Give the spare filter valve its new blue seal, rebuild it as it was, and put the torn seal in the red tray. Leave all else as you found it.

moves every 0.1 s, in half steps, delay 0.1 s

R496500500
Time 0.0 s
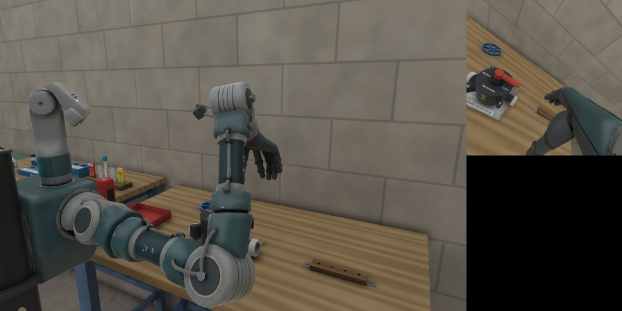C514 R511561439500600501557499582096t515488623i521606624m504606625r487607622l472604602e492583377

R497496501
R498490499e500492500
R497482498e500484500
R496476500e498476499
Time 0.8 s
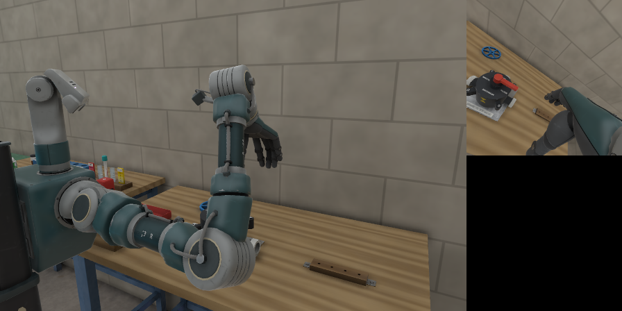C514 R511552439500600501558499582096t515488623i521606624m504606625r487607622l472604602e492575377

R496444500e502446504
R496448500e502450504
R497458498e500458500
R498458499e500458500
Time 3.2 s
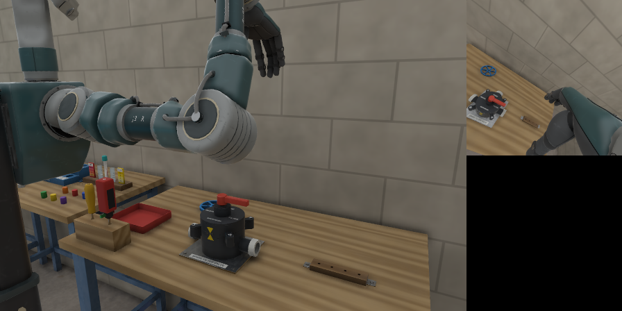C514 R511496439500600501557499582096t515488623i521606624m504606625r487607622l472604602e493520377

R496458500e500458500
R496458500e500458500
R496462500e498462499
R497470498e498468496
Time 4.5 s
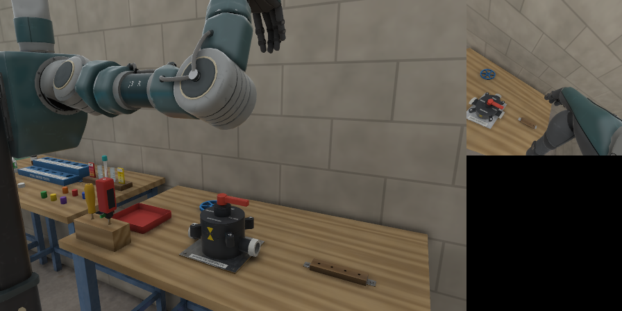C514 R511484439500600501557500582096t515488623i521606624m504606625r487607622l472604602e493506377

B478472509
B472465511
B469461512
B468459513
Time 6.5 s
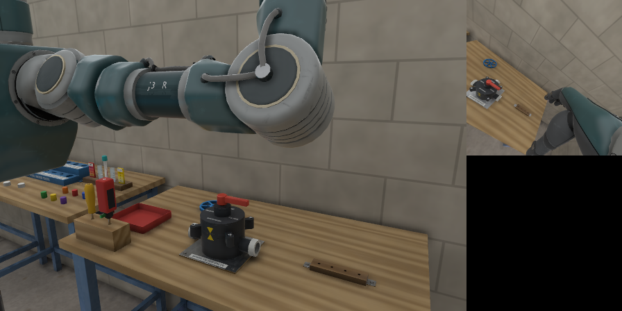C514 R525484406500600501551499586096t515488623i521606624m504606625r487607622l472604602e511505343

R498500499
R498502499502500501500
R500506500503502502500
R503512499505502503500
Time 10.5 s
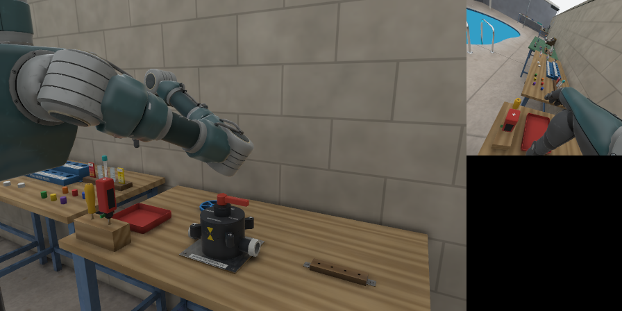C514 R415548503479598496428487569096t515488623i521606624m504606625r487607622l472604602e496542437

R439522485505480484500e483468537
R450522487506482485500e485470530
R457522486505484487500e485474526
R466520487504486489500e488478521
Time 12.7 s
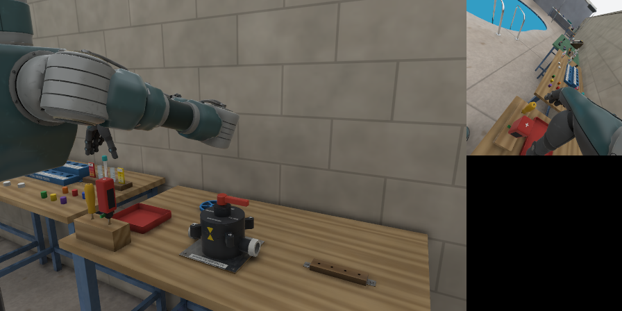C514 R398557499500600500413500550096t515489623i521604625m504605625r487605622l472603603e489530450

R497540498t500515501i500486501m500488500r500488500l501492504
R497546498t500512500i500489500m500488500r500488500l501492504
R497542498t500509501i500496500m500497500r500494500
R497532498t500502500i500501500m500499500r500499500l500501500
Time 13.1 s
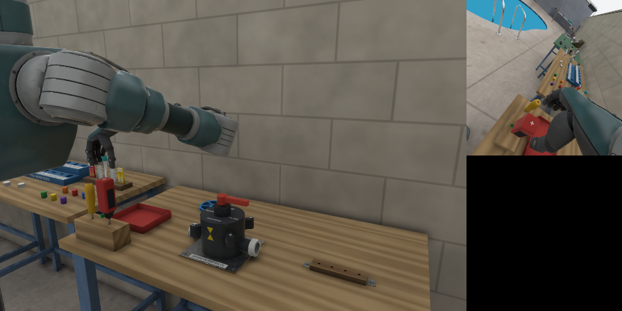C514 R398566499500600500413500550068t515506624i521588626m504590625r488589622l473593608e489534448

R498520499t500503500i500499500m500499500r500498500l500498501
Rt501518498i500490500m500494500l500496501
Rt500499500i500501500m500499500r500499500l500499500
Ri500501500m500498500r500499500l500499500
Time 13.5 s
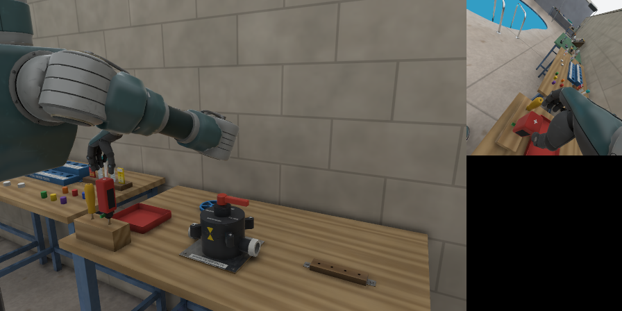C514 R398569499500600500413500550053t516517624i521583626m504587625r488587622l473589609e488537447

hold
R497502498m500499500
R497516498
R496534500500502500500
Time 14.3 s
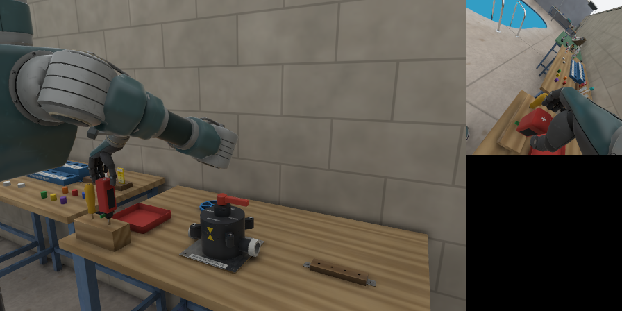C514 R398580499500600500414500550064t515507625i521586626m504586625r488587622l473589609e488541445

R497542498
R497532501
R497518501
hold
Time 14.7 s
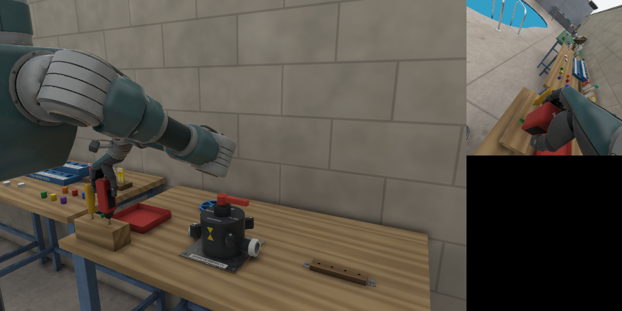C514 R398588499500600500414500550064t515507625i521586626m504586625r488587622l473589609e487546442

R497500498
Rt500504500i500496500m500495500r500495500l500494500
hold
Ri500496500m500495500r500495500l500495500
Rt500503500i500496500m500495500r500495500l500494500
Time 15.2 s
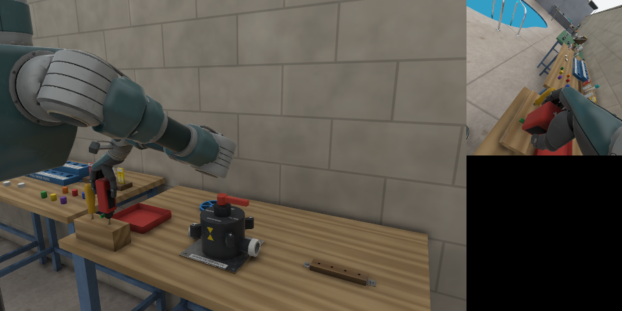C514 R398589499500600500414500550057t515510625i521583626m504582625r488582622l473583609e487546442

Rt500503500i500496500m500495500r500495500l500494500
Rt500504500i500495500m500495500r500495500l500495500
Rt500504500i500495500m500495500r500495500l500494500
Rt500504500i500494500m500495500r500495500l500495500
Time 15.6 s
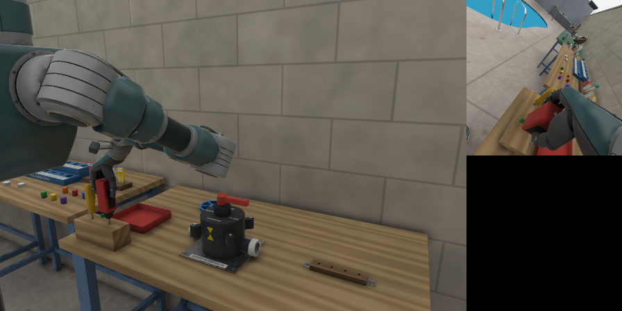C514 R398589499500600500414500550048t515514625i521577626m504576625r488576622l473577609e487546442

Rt500505500i500494500m500495500r500495500l500495500
Rt500505500i500494500m500499500r500495500l500495500
Rt500501500i500493500r500495500l500495500
Rt500508499i500496499m500497499r500495500l500497500
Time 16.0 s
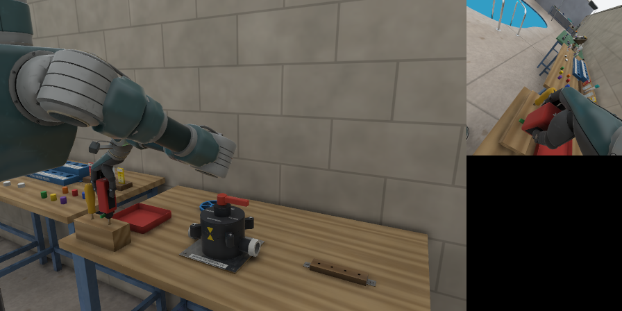C514 R398589499500600500414500550040t515517625i521572626m504573626r488570622l472570609e487546442

Rt501517497i500492498m500495499r500497500
Rt502524494i500489496m500494498
R498490499r500496499
R498470499t501523494i499486497m500492498l500498500
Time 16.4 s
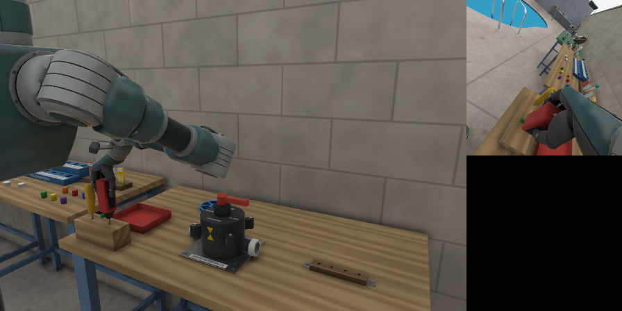C514 R398589499500600500414500550037t516520624i521571625m504572625r488567622l472568609e487546442

R496448500t501522495
R496434500
R498428499
R498430499
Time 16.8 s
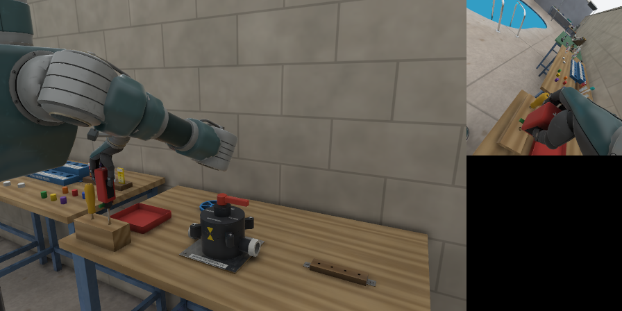C514 R398578499500600500414500550037t516520625i521571626m504571625r487566622l472566609e488543444

R512438495500506500500
R539452488500514500500e538472483
R571466481498524499500e557476459
R592476478497530501500e566486439
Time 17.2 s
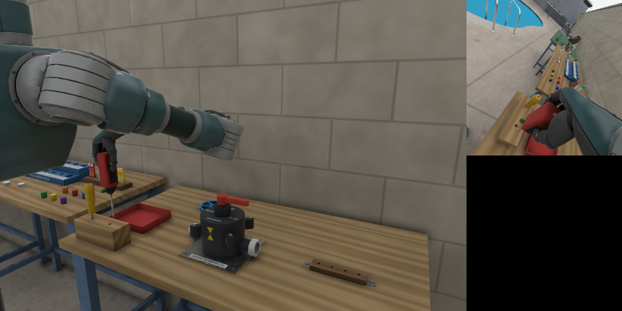C514 R404566497500600500417500556037t516520625i521571626m504571625r487566622l472566609e492536445

R600482475499532502500e571490423
R601486474498530499500
R600484475498530499500
R599486477498532499500t500523494
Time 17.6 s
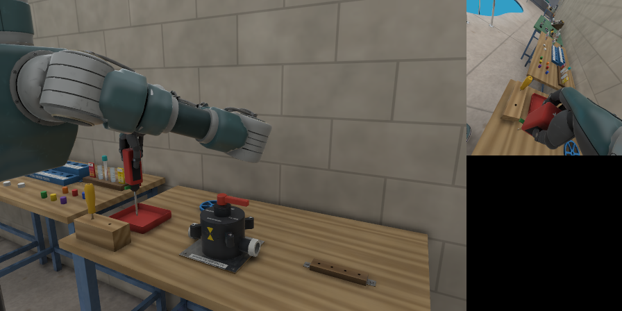C514 R426562492499600499433500574037t516519625i521571626m504571625r487566622l472566609e506533429

R600486475498532499500
R600484475498532499500
R600484475498532499500
R598486476498530499500
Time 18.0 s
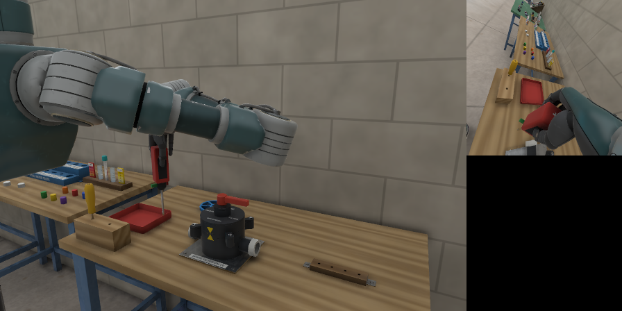C514 R448559486498600499452500588037t516520624i521571626m504571625r487566622l472566609e516530410

R590486477500530500500
R579488479500526500500
R557500485498520499500
R529518494
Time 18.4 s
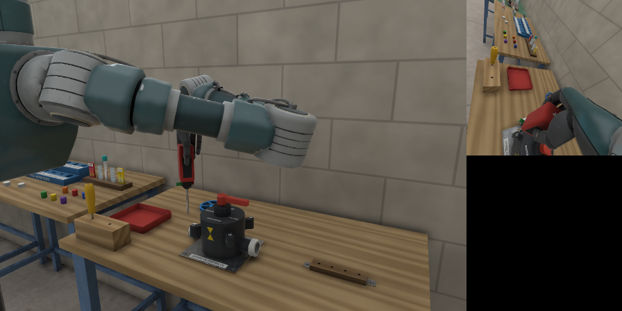C514 R468557481498600499471500596037t516520624i521571626m504571625r487566622l472566609e520525393

R507524500498504499500
R497514501t499523495
hold
hold
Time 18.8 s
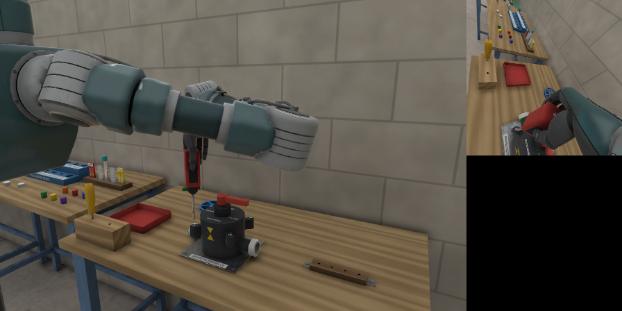C514 R470561481498600498474501597037t515519625i521571626m504571625r487566622l472566609e520526390

hold
R496500500
R492506505
R491510507
R494510503
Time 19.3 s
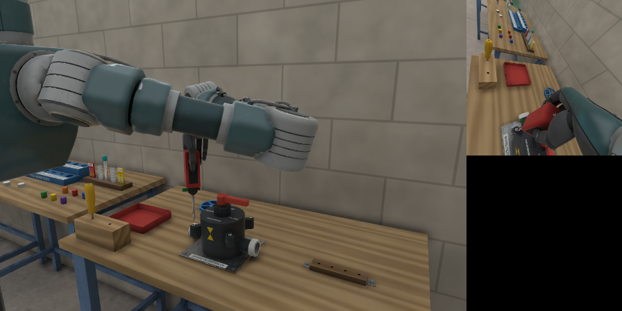C514 R470562481498600498474501597037t514519625i521570626m504571625r487566622l472566609e520526390

R496512500
R497514498
R497514498
R498514499
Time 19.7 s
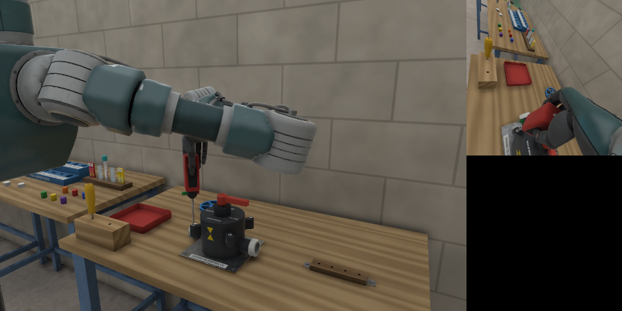C514 R469565482498600498474501597037t514519625i521570626m504571625r487566622l472566609e520528390

R497514498
R497514498500500500500
hold
hold
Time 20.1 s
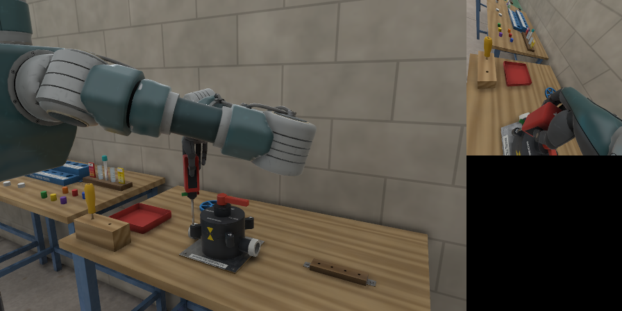C514 R469566482498600499474500597037t515519625i521570626m504571625r487565622l472566609e520528390

hold
hold
hold
hold
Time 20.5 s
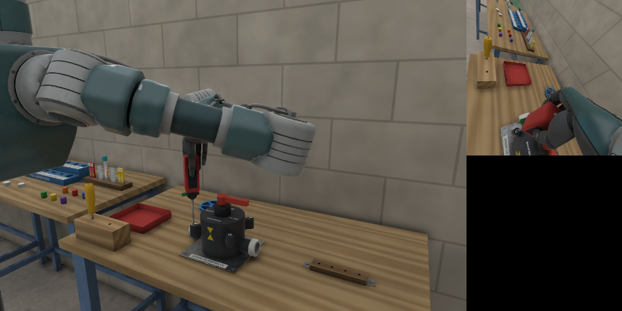C514 R469566482498600499474500597037t515519625i521571626m504571625r487565622l472566609e520528390

hold
hold
hold
hold
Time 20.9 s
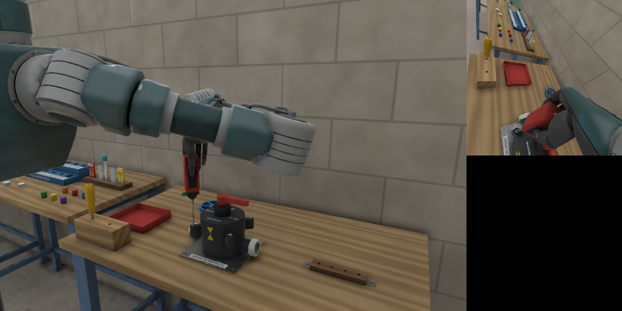C514 R469566482498600499474500597037t515519625i521571626m504571625r487565622l472566609e520528390

Rt501523494
R498516496
hold
R498514496
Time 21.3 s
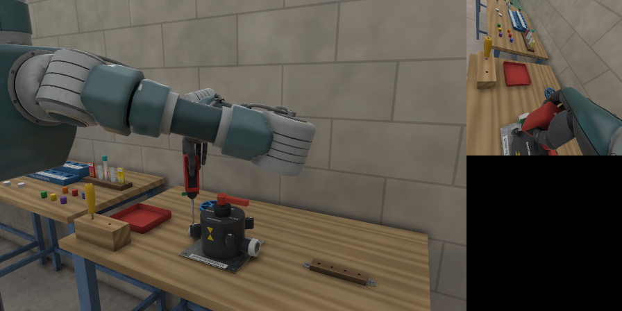C514 R469566482498600500474500597037t515519624i521571626m504571625r487565622l472566609e520528390

hold
R498516496
hold
R498516496
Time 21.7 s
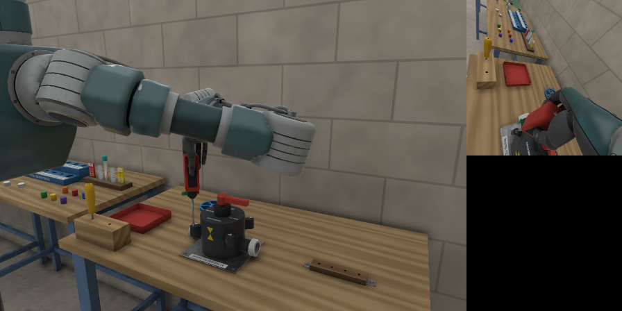C514 R469565482498600500474500597037t515519624i521571626m504571625r487565622l472566609e520528390

hold
R498516496
hold
R498514496
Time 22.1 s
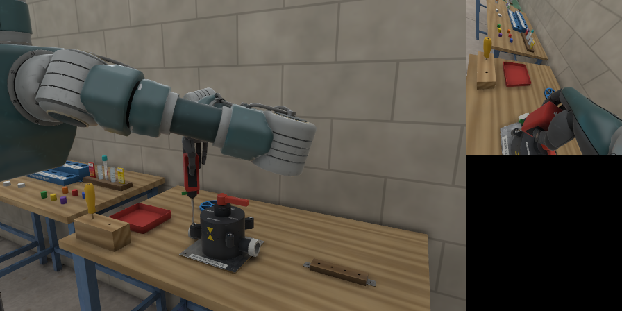C514 R469565482498600500474500597037t515519624i521571626m504571625r487565621l472566609e520528390

hold
R498516496
hold
hold
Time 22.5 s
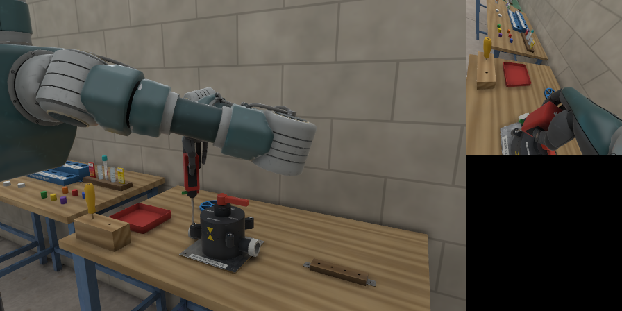C514 R469565482498600500474500597037t515519624i521571626m504571625r487565621l472566609e520528390

R498514496
hold
R498516496
hold
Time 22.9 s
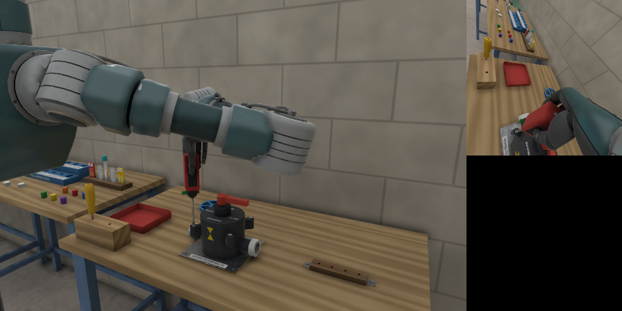C514 R469565482498600500474500597037t515519624i521571626m504571625r487565621l472566609e520528390

hold
R498514496
hold
hold
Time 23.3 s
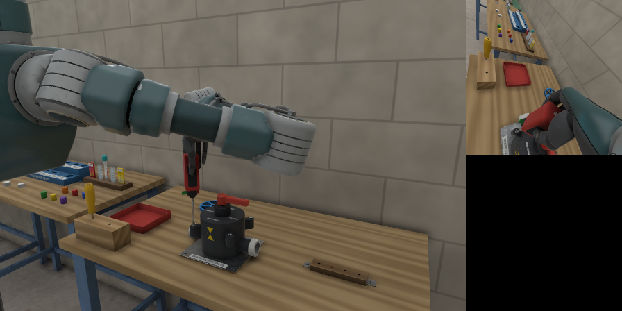C514 R469565482498600500474500597037t515519624i521571626m504571625r487565621l472566609e520528390

hold
R496516495
hold
hold
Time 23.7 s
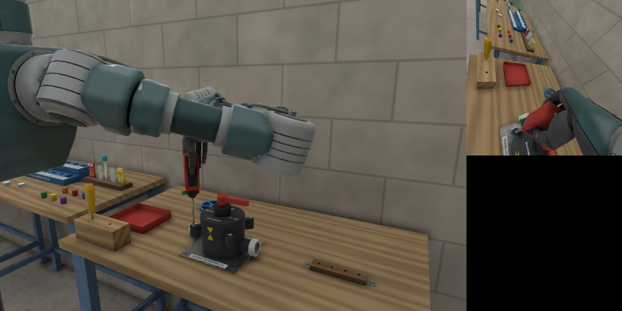C514 R469565482498600500474500597037t515519624i521571626m504571625r487565621l472566609e520528390

hold
hold
hold
hold
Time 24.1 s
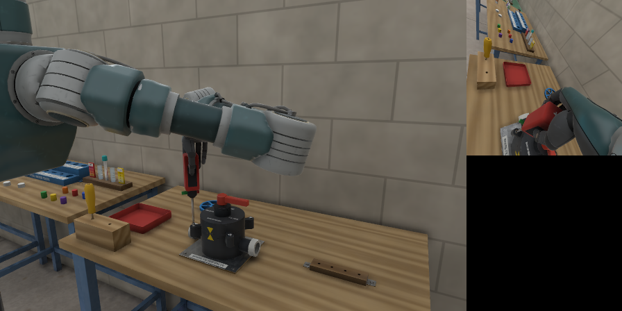C514 R469565482498600500474500597037t515519624i521571626m504571625r487565621l472566609e520528390

R498494496
R500470496
R516446489
R535434476
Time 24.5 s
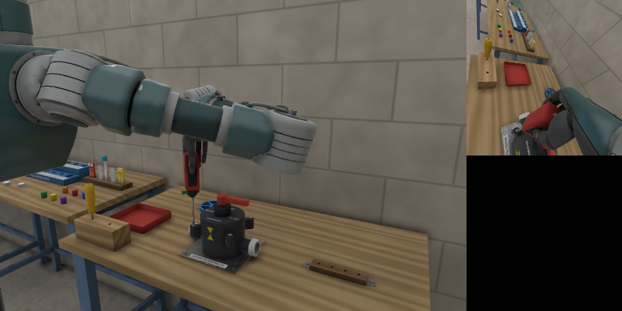C514 R470563482498600498474501597037t515519624i521571626m504571625r487565622l472566609e520527390

R558456460
R577482452499500502500t500523495r501497499
R588498449
R584502452
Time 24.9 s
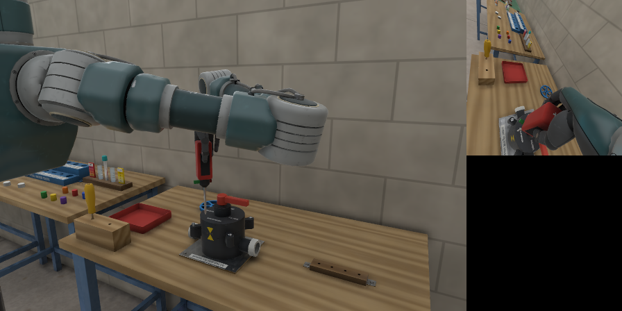C514 R482554475497600499474501597037t515519624i521571626m504571625r487565622l472566609e521520378

R564512461
R543524474
R520534486498500499500
R505534496
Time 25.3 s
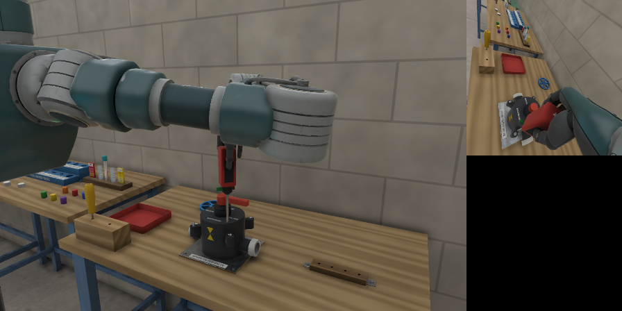C514 R497557466497600499474501597037t515519624i521570626m504571625r488565622l472566609e520515364

R498520499
hold
hold
hold
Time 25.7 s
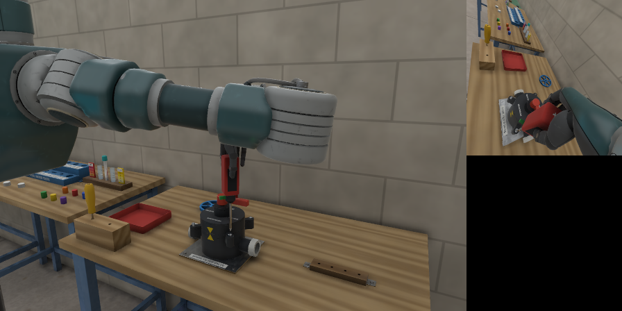C514 R498562465497600498474501597037t515519624i521570626m504571625r488565622l472566609e519516363

R496498500
R495502501
R492508502
R493512500
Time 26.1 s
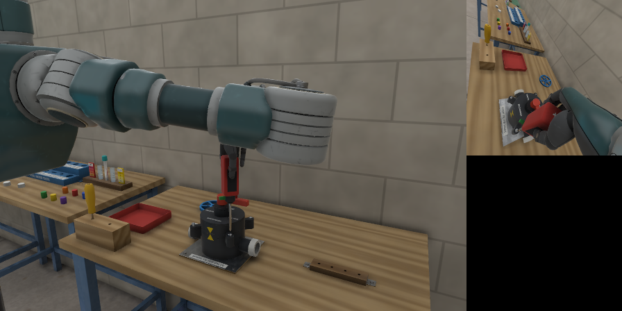C514 R498563466497600498474501597037t515519624i521570626m504571625r488565622l472566609e519516363

R496512500
R496510500
R496510500
R497512498
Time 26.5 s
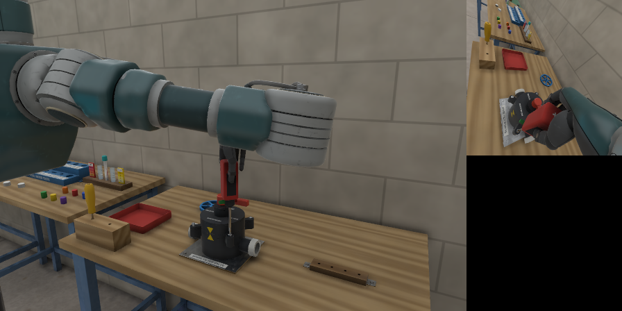C514 R497566466497600498474501597037t515519624i521570626m504571625r488565622l472566609e519517363

R497514498
hold
hold
hold
